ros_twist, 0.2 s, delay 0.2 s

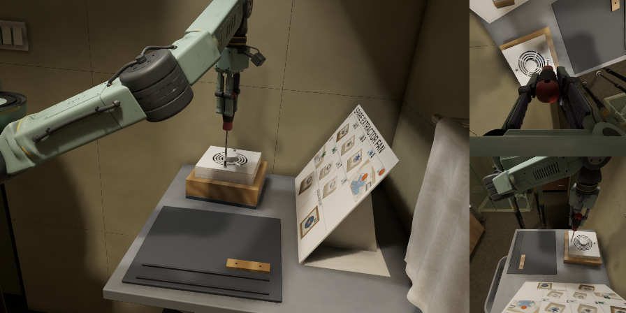R 718 156 269, 0 0 -100, -70 -72 0, 31. Base. Camera 496 -749 522, 24 89 -39, 97 -23 7

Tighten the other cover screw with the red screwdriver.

twist: {linear: {x: 0.000, y: 0.000, z: 0.000}, angular: {x: 0.00, y: 0.00, z: 2.19}}
gripper: {position: 0.020}
cmd_vel: {linear: {x: 0.000, y: 0.000}, angular: {z: 0.00}}
